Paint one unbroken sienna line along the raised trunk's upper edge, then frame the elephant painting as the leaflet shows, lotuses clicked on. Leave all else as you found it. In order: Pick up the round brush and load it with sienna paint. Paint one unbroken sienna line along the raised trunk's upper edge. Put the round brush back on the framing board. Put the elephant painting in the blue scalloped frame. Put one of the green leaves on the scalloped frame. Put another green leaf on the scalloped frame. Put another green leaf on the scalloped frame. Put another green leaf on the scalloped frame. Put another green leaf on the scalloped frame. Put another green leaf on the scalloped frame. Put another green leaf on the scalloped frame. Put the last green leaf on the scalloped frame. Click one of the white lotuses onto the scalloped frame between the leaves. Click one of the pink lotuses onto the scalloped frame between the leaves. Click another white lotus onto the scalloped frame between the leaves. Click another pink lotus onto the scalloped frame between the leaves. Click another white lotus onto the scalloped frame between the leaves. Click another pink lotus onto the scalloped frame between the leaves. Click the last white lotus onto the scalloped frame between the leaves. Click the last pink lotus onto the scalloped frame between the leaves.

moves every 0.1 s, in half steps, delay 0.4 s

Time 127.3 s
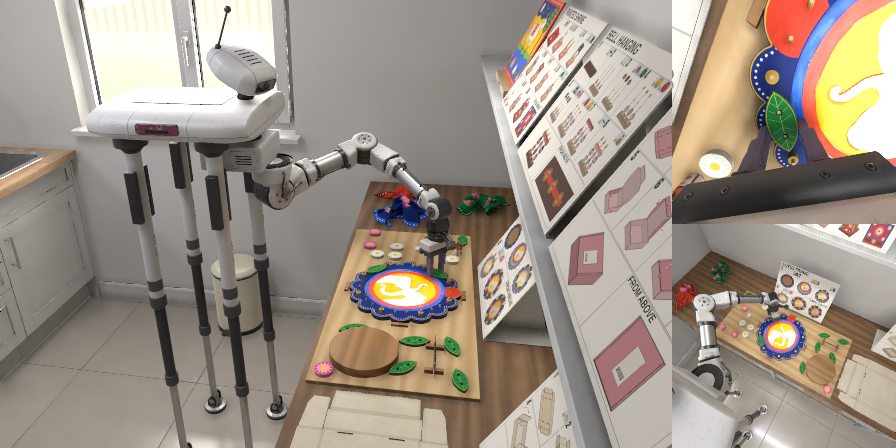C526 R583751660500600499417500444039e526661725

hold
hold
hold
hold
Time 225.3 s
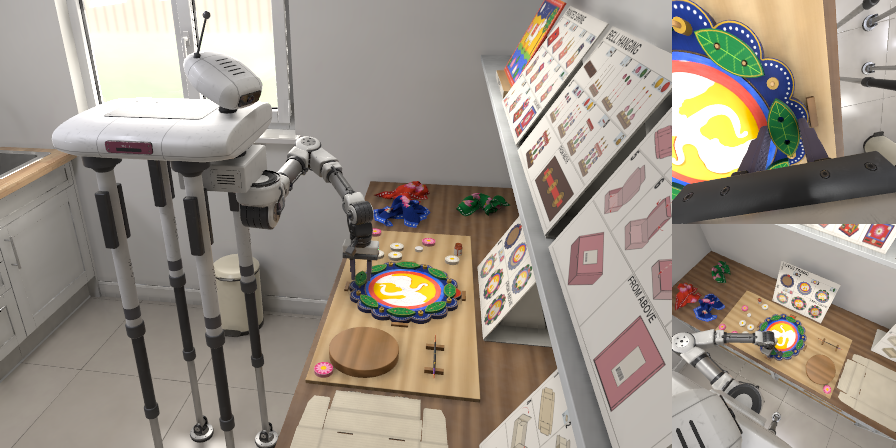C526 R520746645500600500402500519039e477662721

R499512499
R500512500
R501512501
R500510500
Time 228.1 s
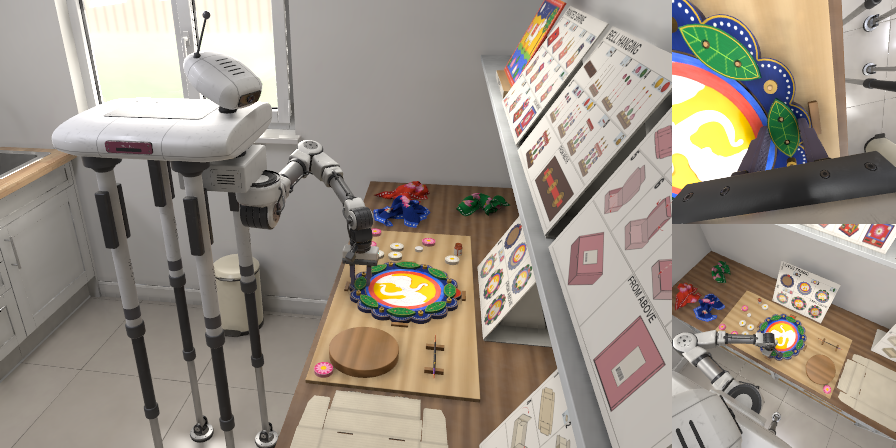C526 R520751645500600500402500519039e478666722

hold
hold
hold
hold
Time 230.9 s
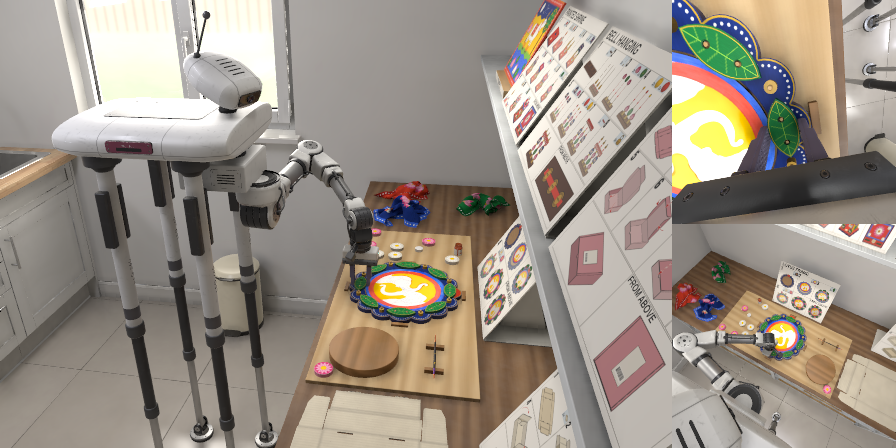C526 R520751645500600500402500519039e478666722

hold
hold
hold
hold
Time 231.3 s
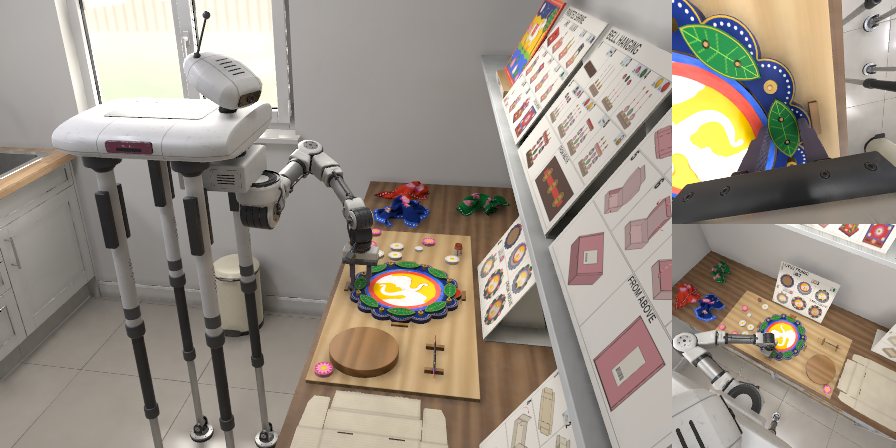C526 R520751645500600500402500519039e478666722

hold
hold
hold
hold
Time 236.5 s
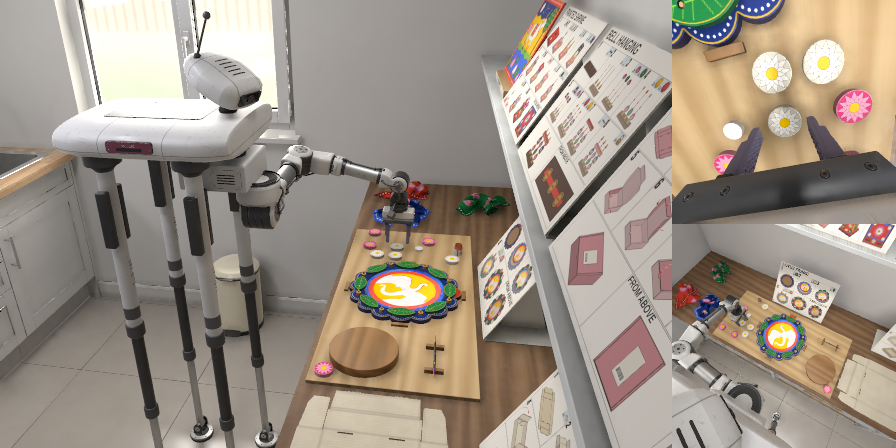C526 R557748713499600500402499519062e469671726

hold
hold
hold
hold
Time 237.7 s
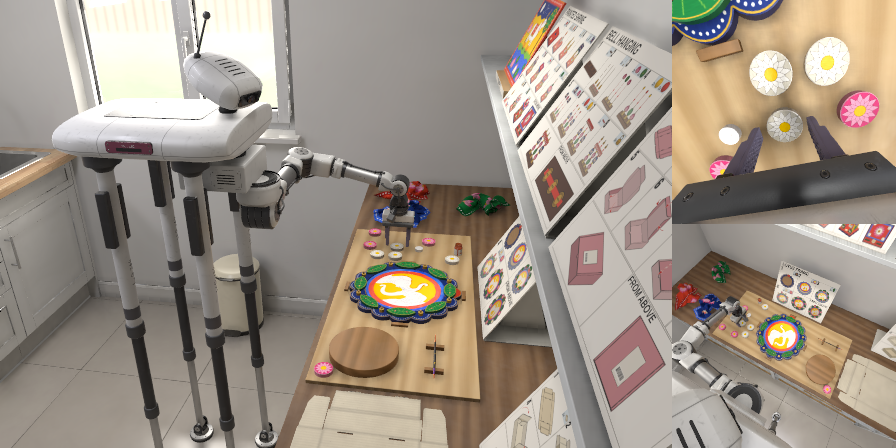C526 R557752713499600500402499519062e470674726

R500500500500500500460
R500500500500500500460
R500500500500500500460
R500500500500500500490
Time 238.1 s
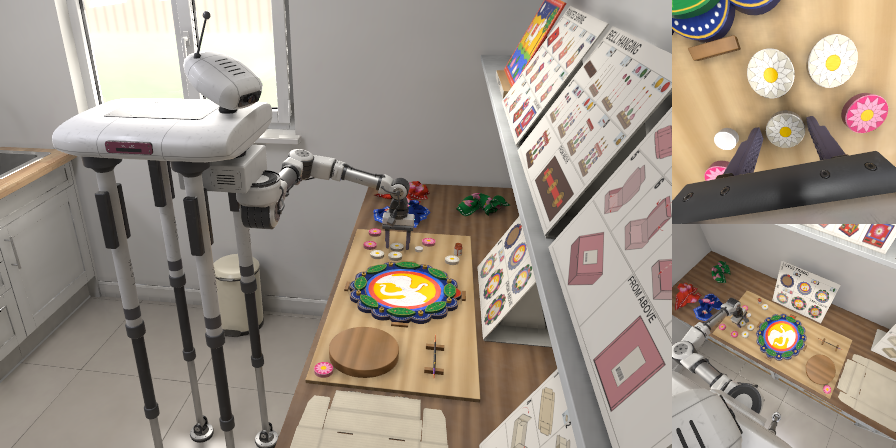C526 R557754713499600500402499519062e470675726

R500500500500500500490
R500498500500500500490
R500482500e494484500
R497464497e492474500
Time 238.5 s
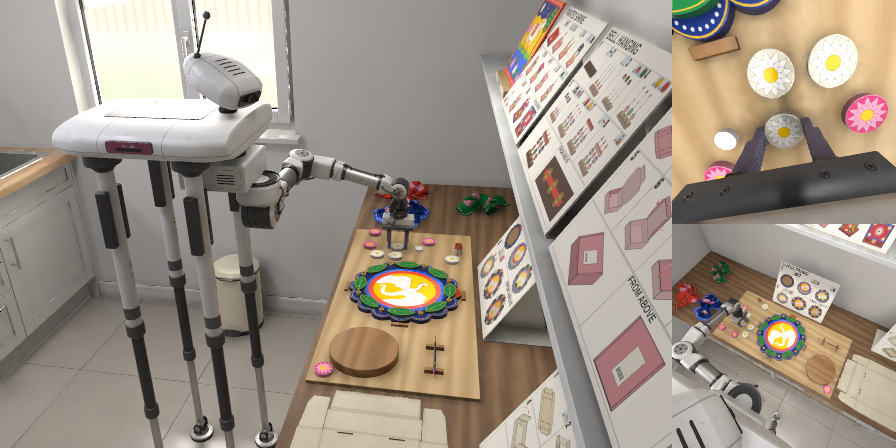C526 R557754713499600500402499519048e470675726

R489446483e486462500
R478442463
R463458435
R450482418500500500500
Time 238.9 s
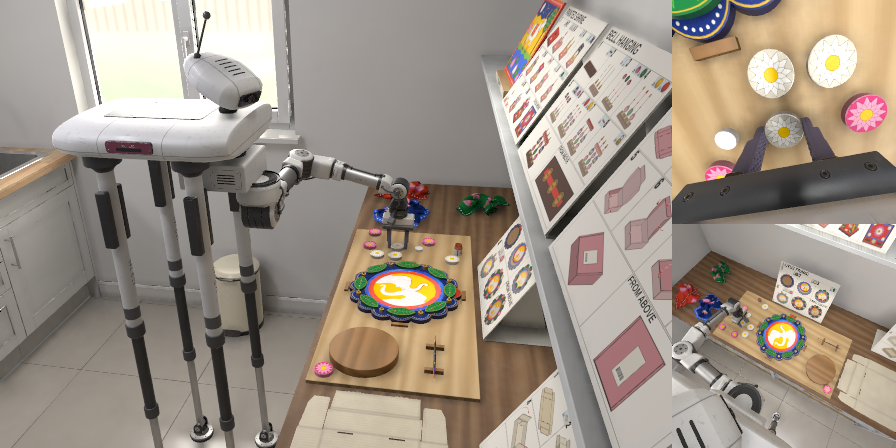C526 R557752713499600500402499519048e469672726

R443496408e474480502
R443498408e483480500
R443500405e490484498
R443502405e493488498
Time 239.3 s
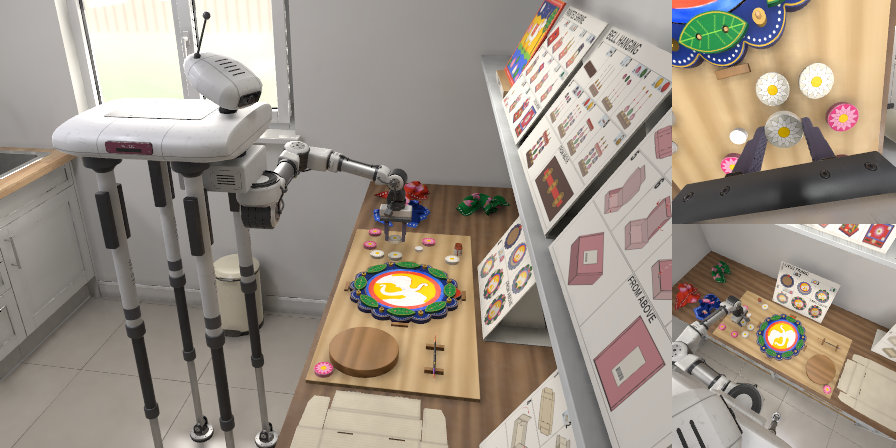C526 R553743706499600500402499519048e466667726

R443500405e500490497
R444500407e506490497
R447500410e513492496
R451504417e520494495
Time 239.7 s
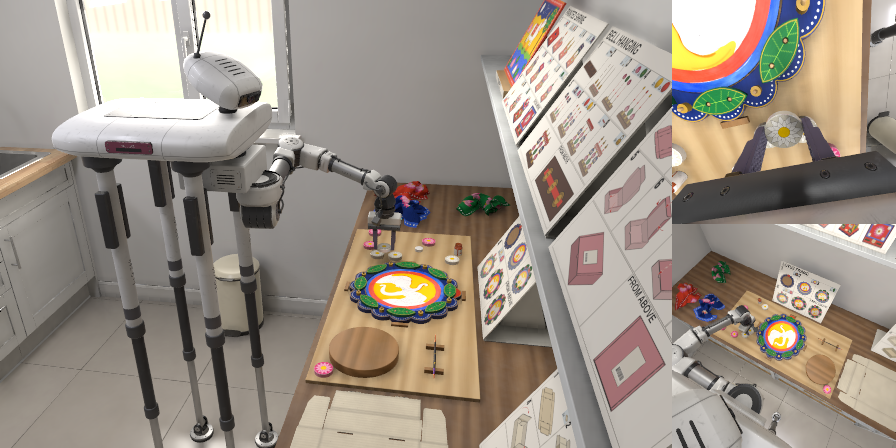C526 R541742688500600501402500519048e461663726

R462510437e520498495
R474516458e518506496
R488514478
hold
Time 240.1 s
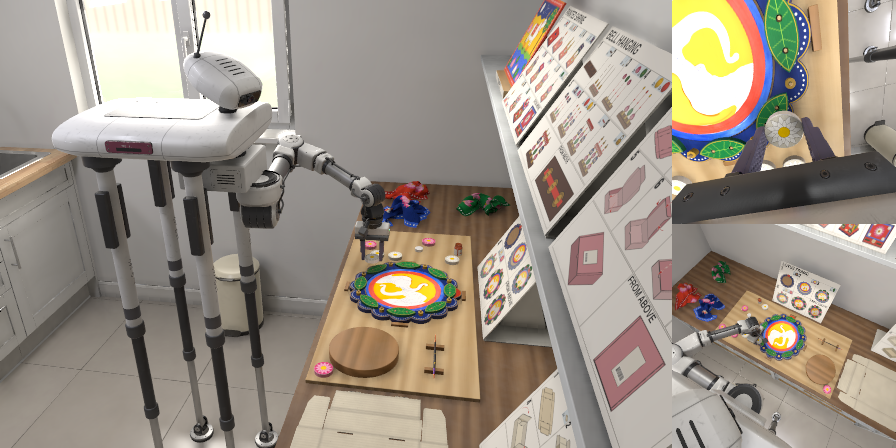C526 R528742667500600501402500519048e463661725

hold
hold
hold
hold
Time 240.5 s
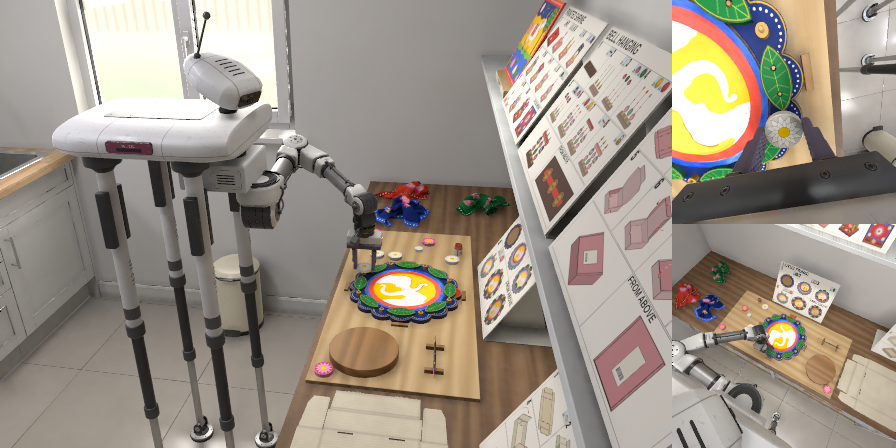C526 R523745659500600501402500518048e466661725

hold
hold
hold
hold
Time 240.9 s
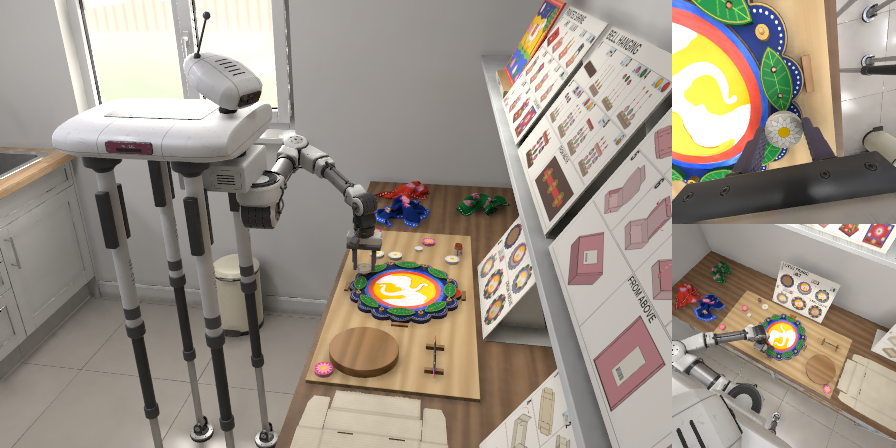C526 R523745659500600500402500519048e466661725

hold
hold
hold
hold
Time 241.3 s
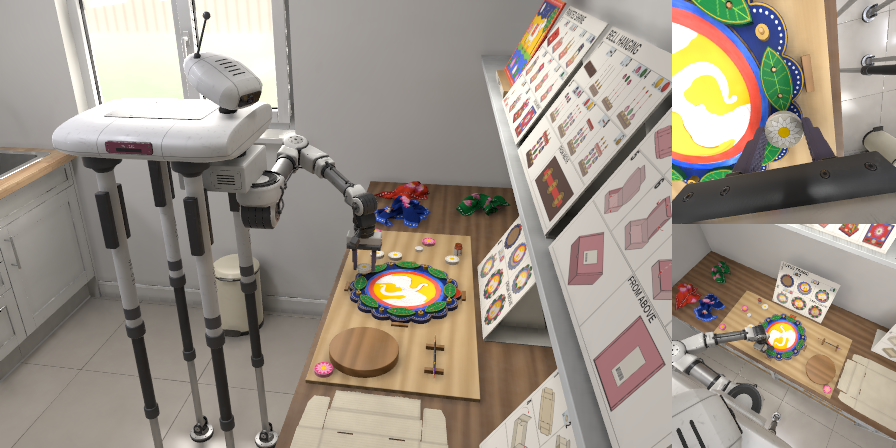C526 R523745659500600500402500519048e466662725

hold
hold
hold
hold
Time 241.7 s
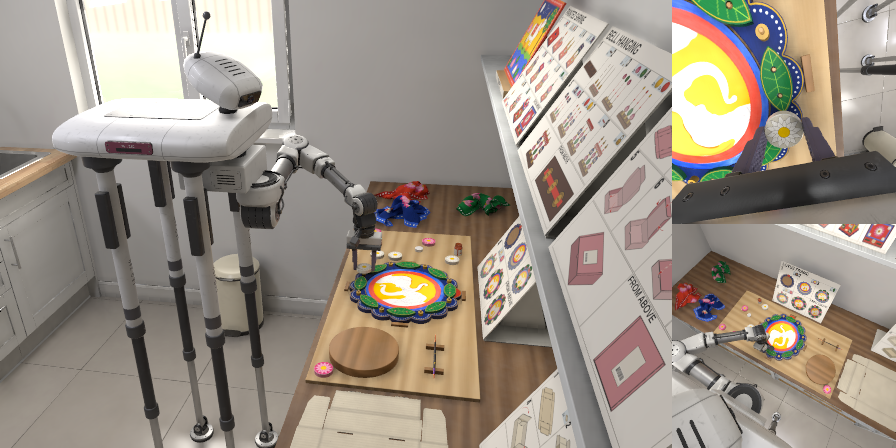C526 R523745659500600500402500519048e466662725

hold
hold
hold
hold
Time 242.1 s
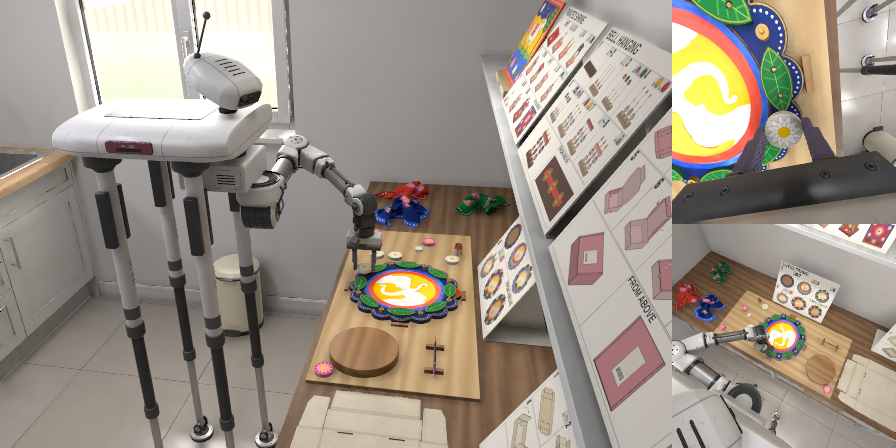C526 R523745659500600500402500519048e466661725

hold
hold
R500502500
R500510500499500501500
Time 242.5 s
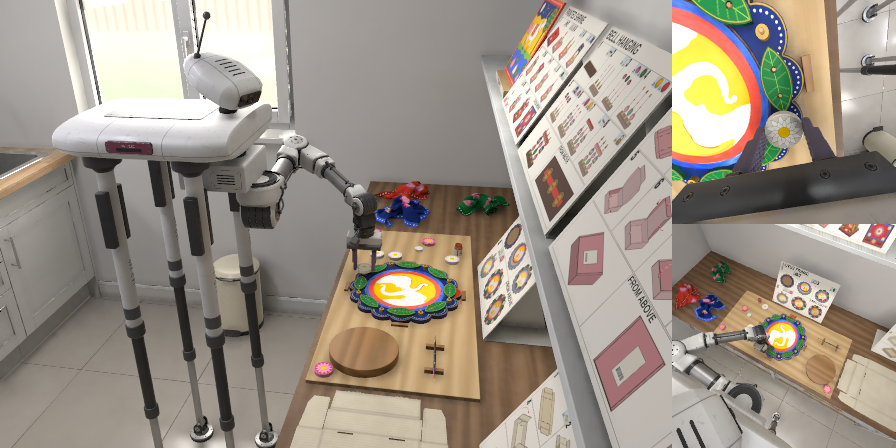C526 R523745659500600500402500519048e466661725

R497518500
R497520500
R500518500
R501520499
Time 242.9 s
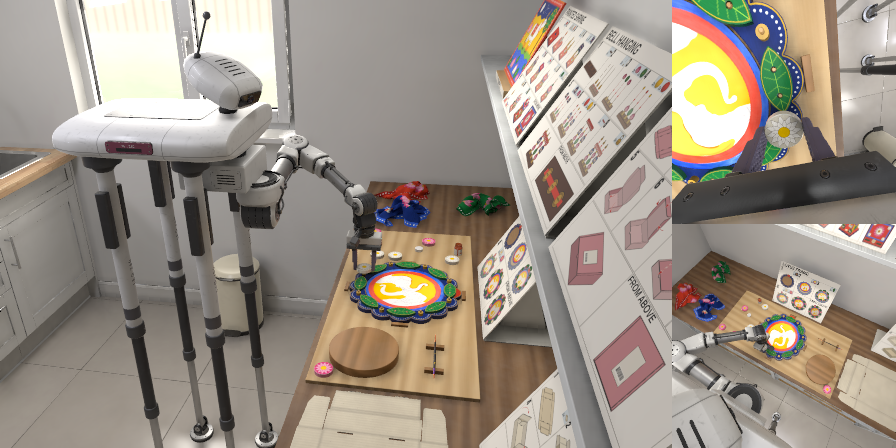C526 R523745659500600500402500519048e466662725

R500522500
hold
hold
hold
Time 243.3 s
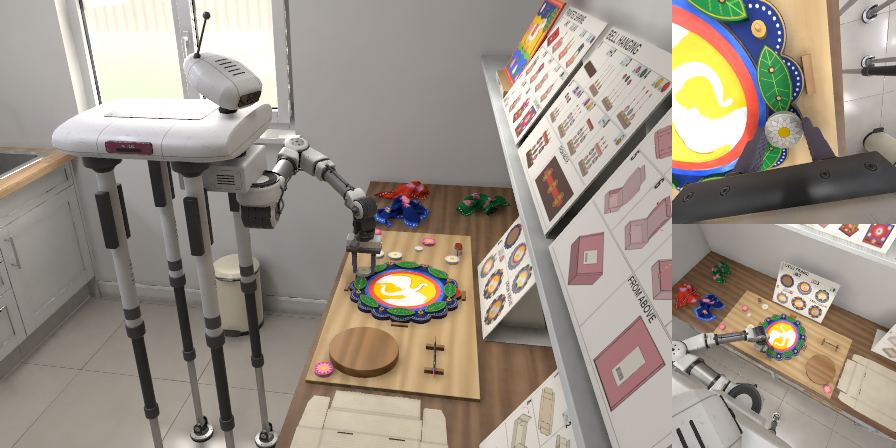C526 R523748659499600500402499519048e466664725

hold
hold
hold
R501508499
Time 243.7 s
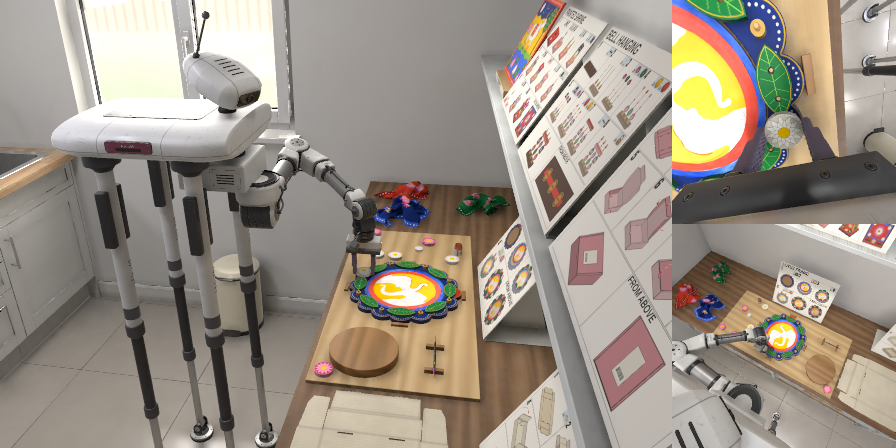C526 R523748659499600500402499519048e467664725

R501498499
hold
R501496499
hold
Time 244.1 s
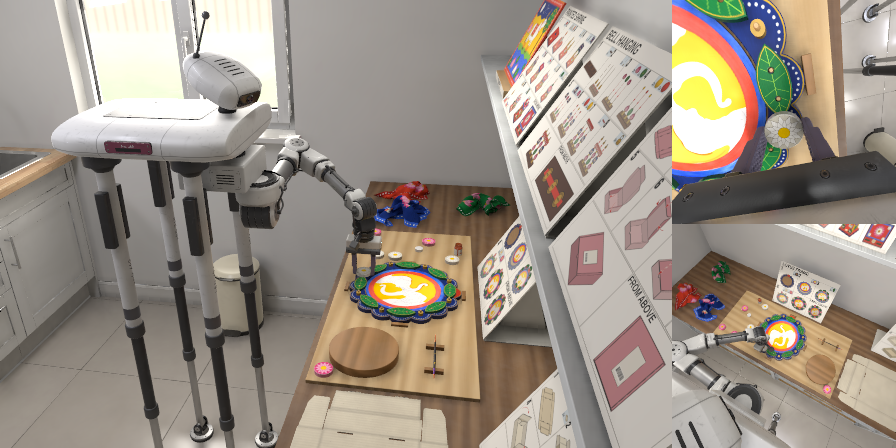C526 R523748659499600500402499519048e467664725

hold
hold
hold
hold
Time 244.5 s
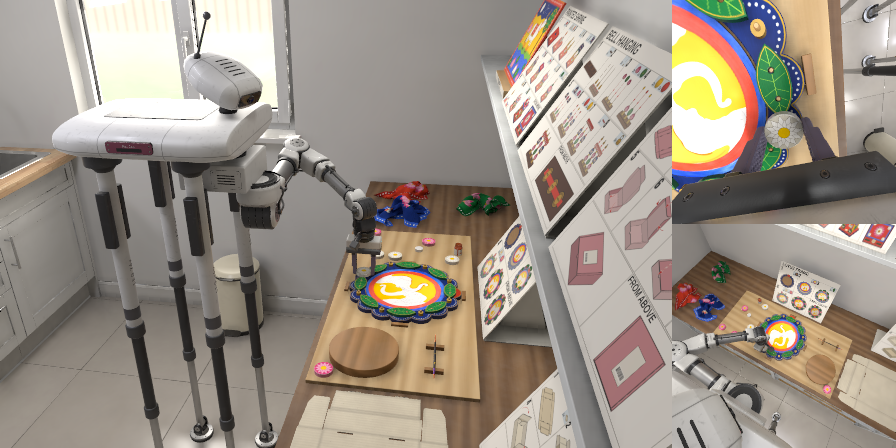C526 R523748659499600500402499519048e466664725

hold
hold
hold
hold
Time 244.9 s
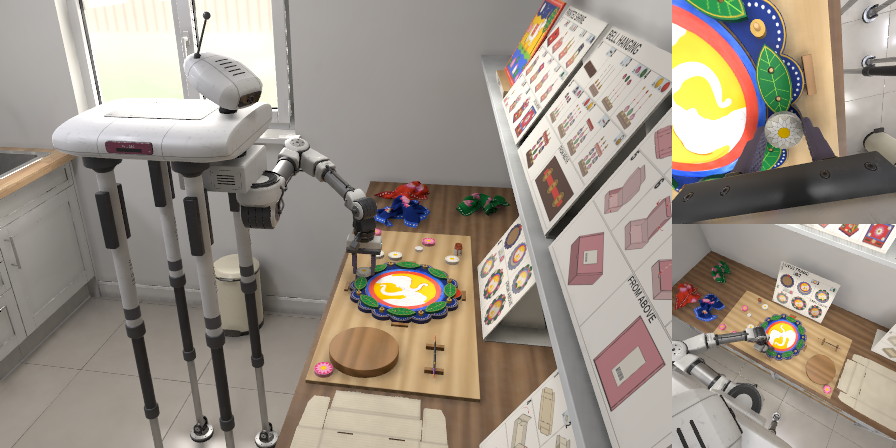C526 R523748659499600500402499519048e466664725

R500498500
hold
hold
hold
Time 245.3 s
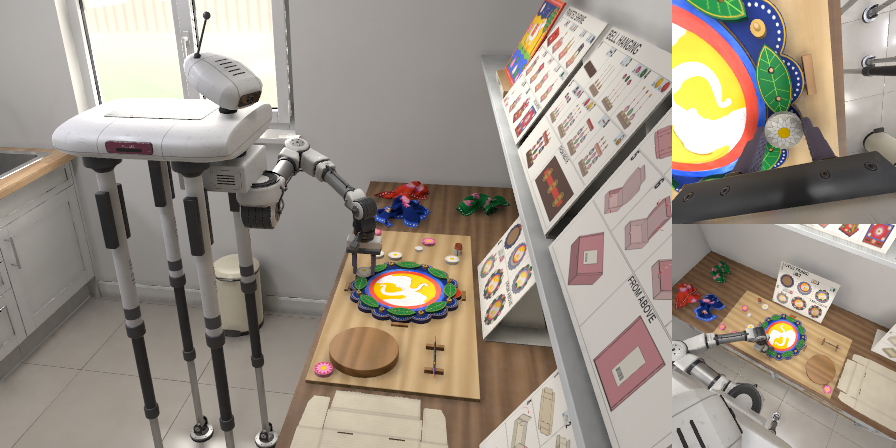C526 R523748659499600500402499519048e466664725

hold
hold
hold
hold
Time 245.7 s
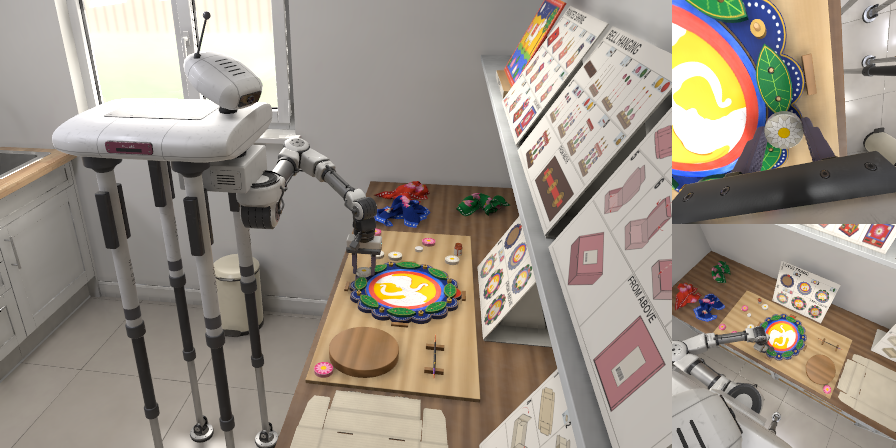C526 R523748659499600500402499519048e466664725

hold
hold
hold
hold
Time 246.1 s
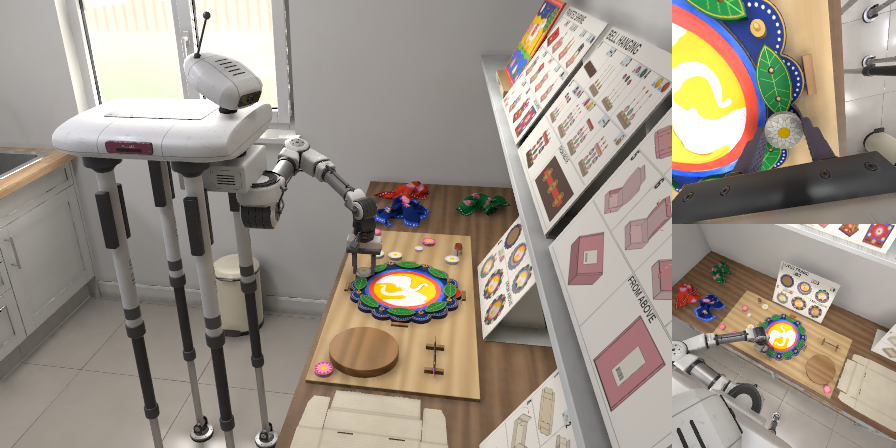C526 R523748659499600500402499519048e466664725

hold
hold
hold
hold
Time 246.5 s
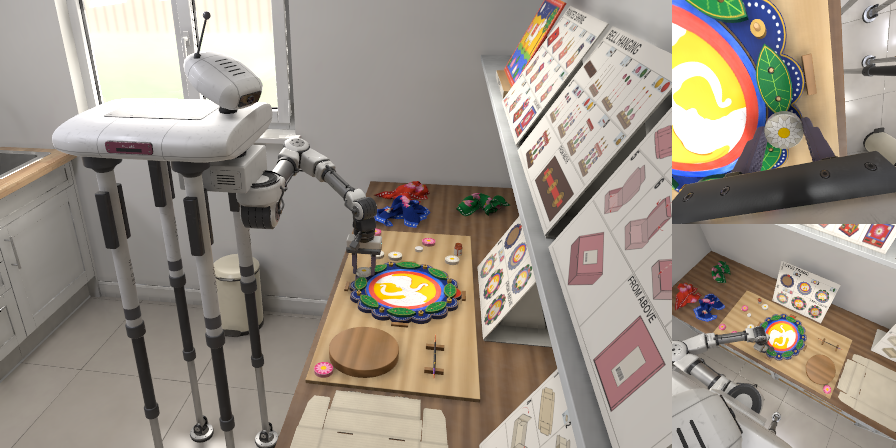C526 R523748659499600500402499519048e466664725

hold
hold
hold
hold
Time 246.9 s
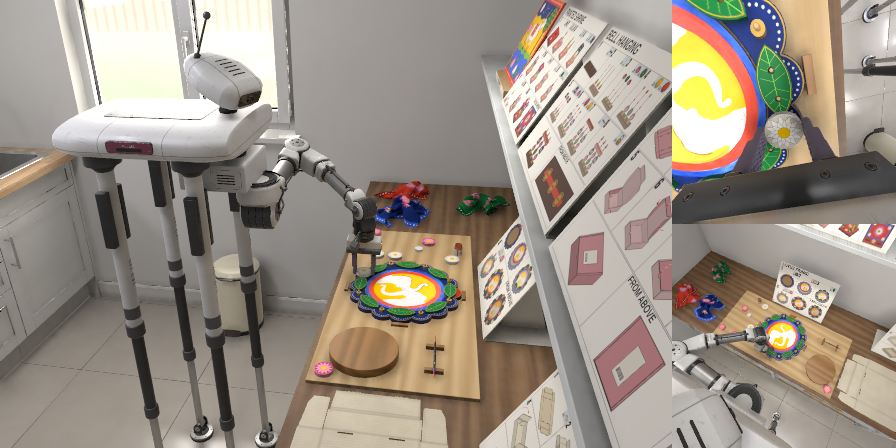C526 R523748659499600500402499519048e466664725

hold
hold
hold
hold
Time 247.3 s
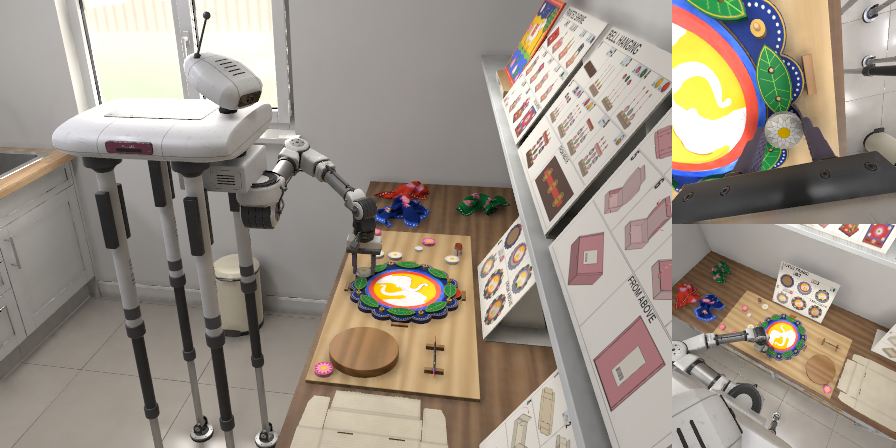C526 R523748659499600500402499519048e466664725

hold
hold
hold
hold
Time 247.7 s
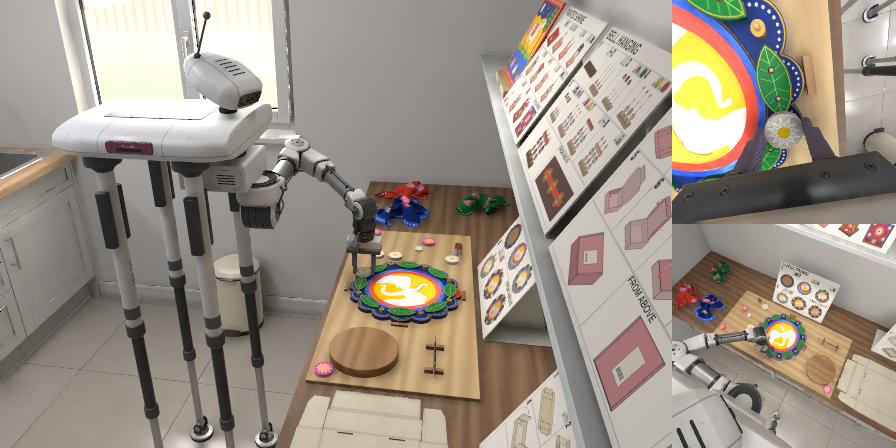C526 R523748659499600500402499519048e466664725

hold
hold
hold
R500500500
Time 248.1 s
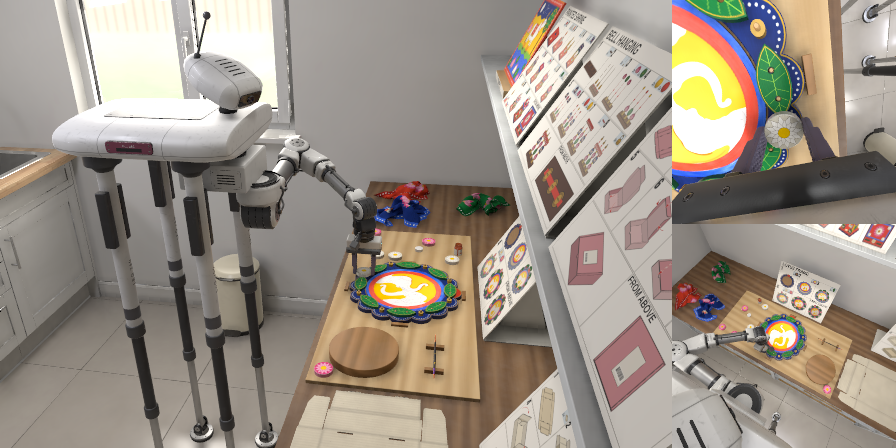C526 R523748659499600500402499519048e466664725

hold
hold
hold
R500500500500500500511
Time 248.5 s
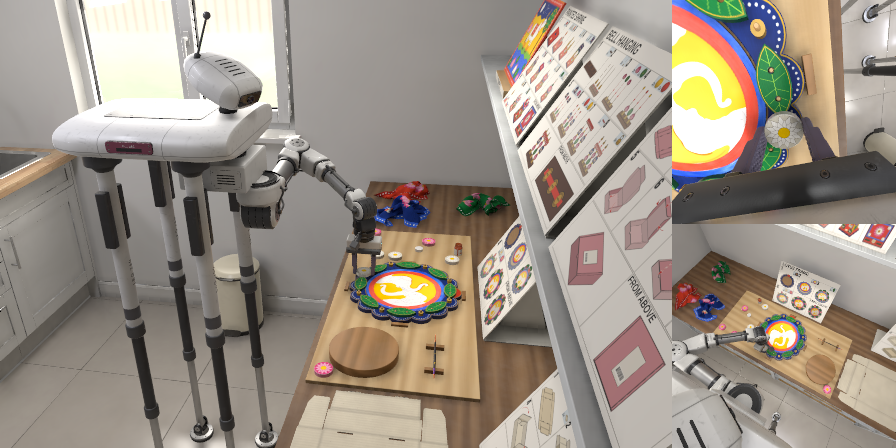C526 R523748659499600500402499519048e466664725

hold
hold
hold
hold
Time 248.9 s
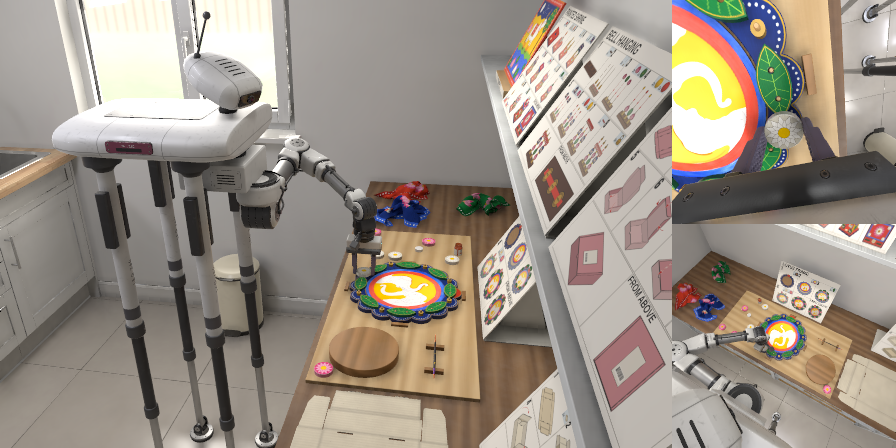C526 R523748659499600500402499519048e466664725

hold
R500492503
R500476508
R504466527500500500503
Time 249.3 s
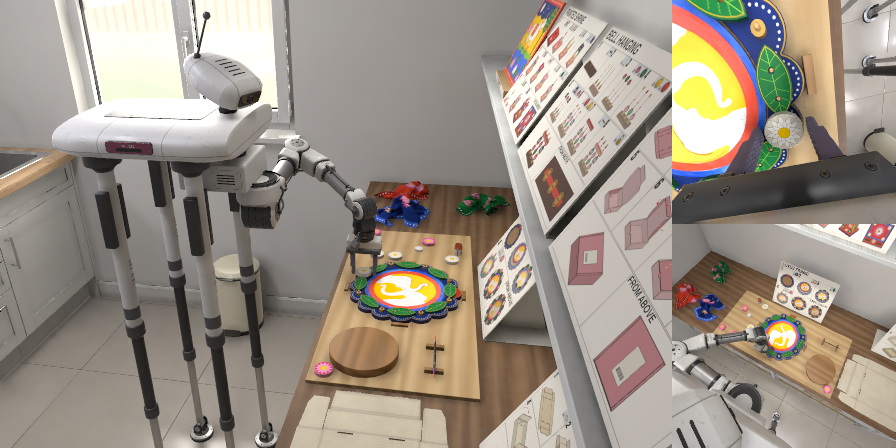C526 R523748659499600500402499519059e466664725

R510472560
R513484592e439492508
R516494609e436496508
R514498614e446500504
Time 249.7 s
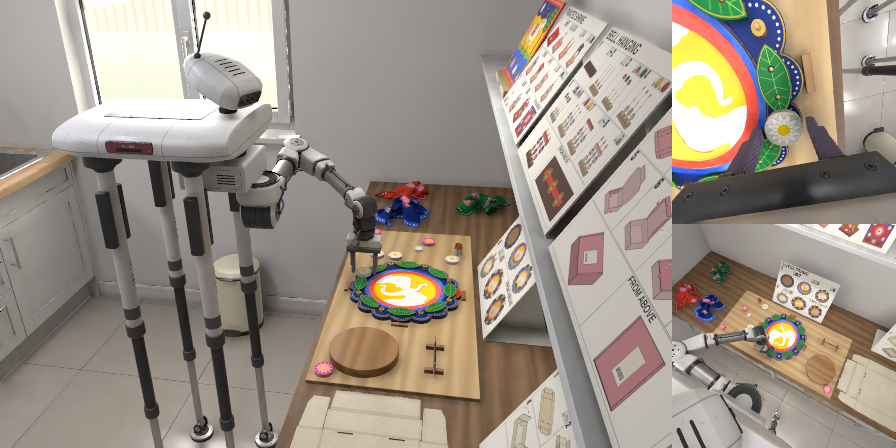C526 R523745660499600500402499519059e464662725

R516500615e452506505
R516500615e462508503
R516500615501500499500e472512502
R516504609e480512502
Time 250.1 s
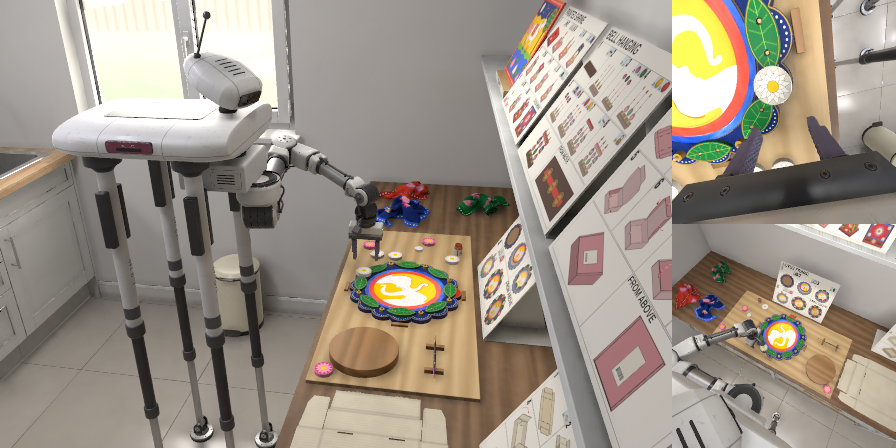C526 R526742676499600500402499519062e454661727

R513512598e489514503
R511520581e494516503
R509526558
R506524536
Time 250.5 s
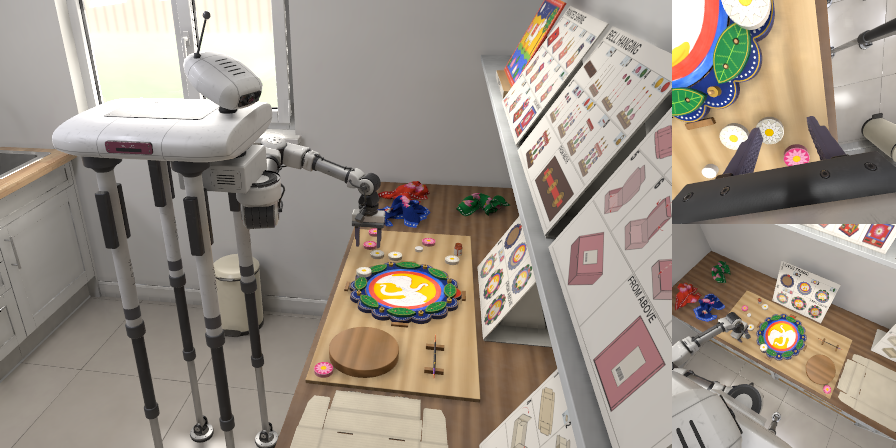C526 R529742699499600499402499519062e446663728

R502514517
hold
hold
hold
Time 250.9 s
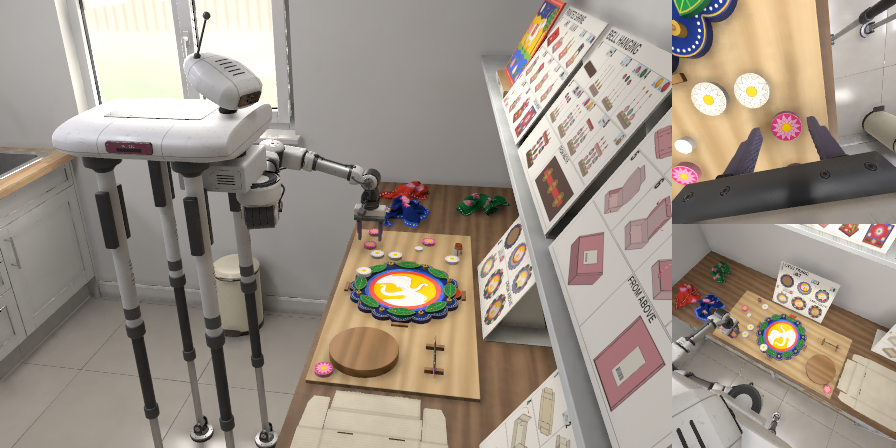C526 R532746716499600499402499519062e444667728

hold
hold
hold
hold
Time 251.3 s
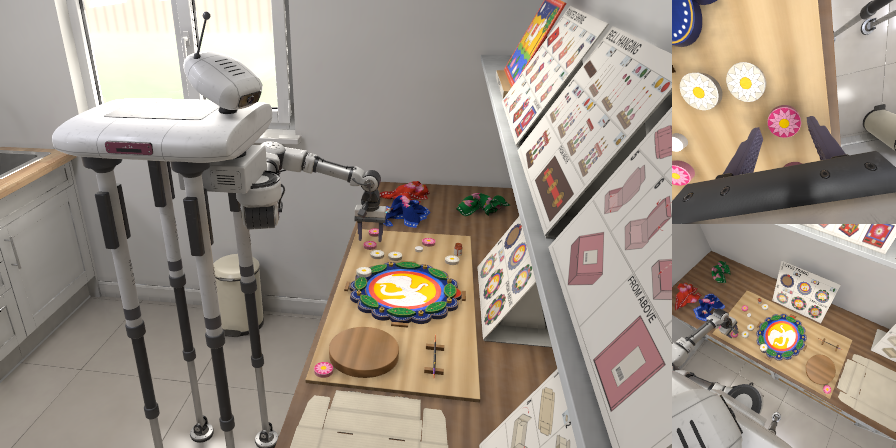C526 R532748718499600500402499519062e444668729

hold
hold
hold
hold
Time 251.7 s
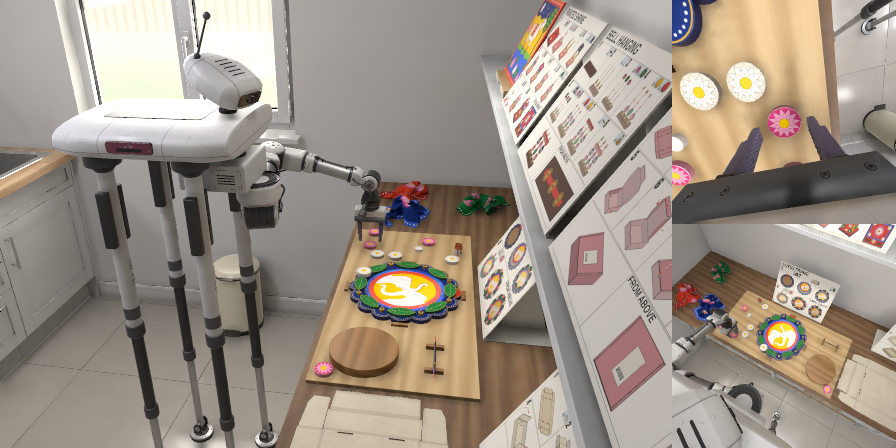C526 R532748718499600500402499519062e444668729

hold
hold
hold
hold
